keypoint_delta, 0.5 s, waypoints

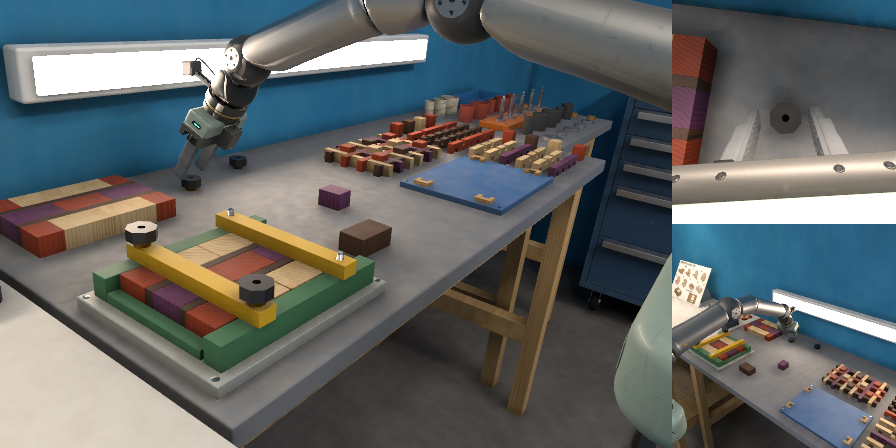R -230 307 962, -46 86 21, 41 0 91, 47. Base. Camera 351, 3 38 92, 100 -7 0

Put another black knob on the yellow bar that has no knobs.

R498523501503502500503502500
